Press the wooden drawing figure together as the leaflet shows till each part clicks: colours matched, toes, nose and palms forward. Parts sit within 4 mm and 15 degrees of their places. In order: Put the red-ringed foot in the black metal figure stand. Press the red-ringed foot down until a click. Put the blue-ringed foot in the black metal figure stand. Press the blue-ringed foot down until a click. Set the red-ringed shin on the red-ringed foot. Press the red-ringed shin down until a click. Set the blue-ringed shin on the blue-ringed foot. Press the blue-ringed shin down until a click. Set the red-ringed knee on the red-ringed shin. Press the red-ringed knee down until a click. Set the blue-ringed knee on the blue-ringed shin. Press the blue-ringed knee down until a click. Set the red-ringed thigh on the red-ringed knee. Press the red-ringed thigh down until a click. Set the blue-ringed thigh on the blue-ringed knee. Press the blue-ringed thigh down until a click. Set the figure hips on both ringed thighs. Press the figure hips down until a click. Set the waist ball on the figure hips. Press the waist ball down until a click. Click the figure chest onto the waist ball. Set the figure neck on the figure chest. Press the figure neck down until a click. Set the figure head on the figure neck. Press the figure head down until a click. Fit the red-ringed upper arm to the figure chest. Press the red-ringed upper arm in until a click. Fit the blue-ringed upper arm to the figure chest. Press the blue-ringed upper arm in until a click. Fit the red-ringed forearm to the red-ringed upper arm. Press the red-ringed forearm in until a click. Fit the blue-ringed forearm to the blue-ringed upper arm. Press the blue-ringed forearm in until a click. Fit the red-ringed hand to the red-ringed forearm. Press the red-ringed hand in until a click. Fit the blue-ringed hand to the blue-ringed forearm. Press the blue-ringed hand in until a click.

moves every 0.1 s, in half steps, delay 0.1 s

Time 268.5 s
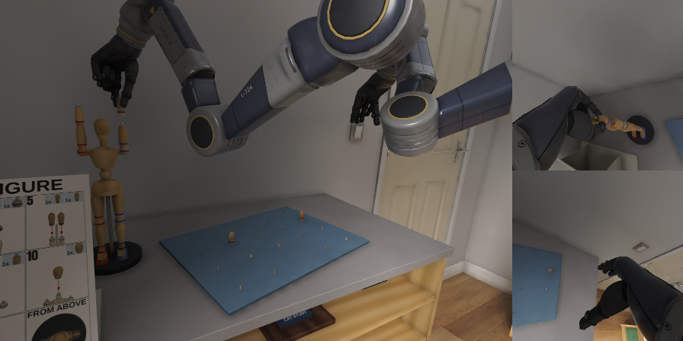C513 R579503458500600499481501598096t515488623i521606624m504606625r487607622l472604602e570501378 L420497414494599490585500447003t515467624i516442625m507456567r490459559l479460554e482507381

Lm500500497l500500498
hold
L503506498499500503500m500499498r500499498l500499499
L505514497502500506500
L505516497
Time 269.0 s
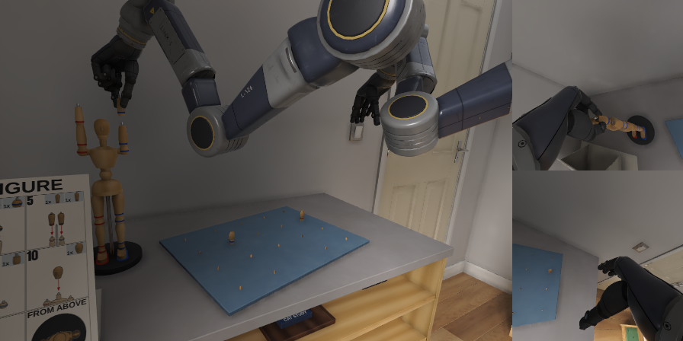C513 R579503458500600499481501598096t515488623i521606624m504606625r487607622l472604602e570501378 L420497414493599490585500447003t515467624i516442625m507455563r490457557l478459552e482508380

L503512498
L503510498
L503508498
L503508498
L503508498
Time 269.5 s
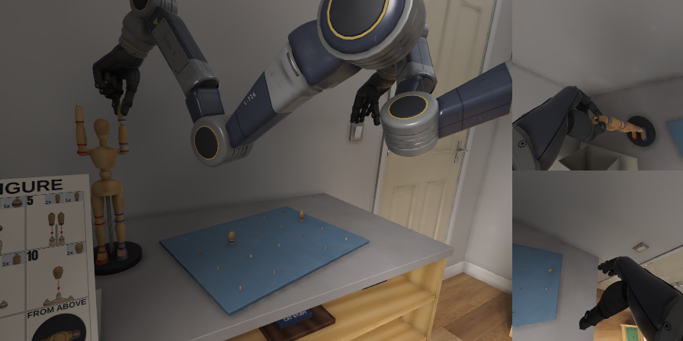C513 R579503458500600499481501598096t515488623i521606624m504606625r487607622l472604602e570501378 L420502414492599491585502447003t515467624i516442625m507455563r490457556l478458551e484512379

L503504498
hold
hold
Lt500491498i501508498
Lt500497499i500503499
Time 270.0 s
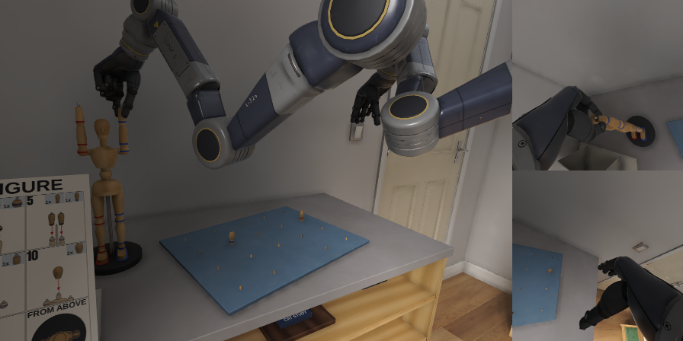C513 R579503458500600499481501598096t515488623i521606624m504606625r487607622l472604602e570501378 L420502414491599491585503447003t515467624i516442625m507455563r490457556l478458551e485513379

Lt500501500i500499500
Lt500502500i500498500
Lt501503500i500497500
Lt500504500i499497500
Lt500503500i499497500m500500501r500500501
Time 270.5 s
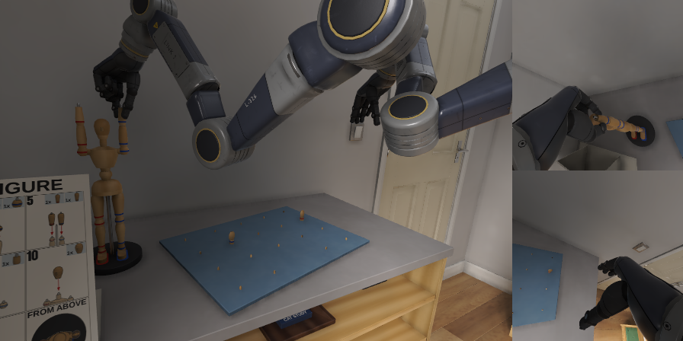C513 R579503458500600499481501598096t515488623i521606624m504606625r487607622l472604602e570501378 L420503414492599491585502447007t515469624i516439626m507455563r490457556l478458551e485513379

Lt500501500i500497500m500499504r500500503l500500503
Lm500501506r500501504l501502505
Lm499502508r500502507l501503504
L502494499t500499500i500501500l500502504
L502472499497500499500m500500502r499500503l500501504
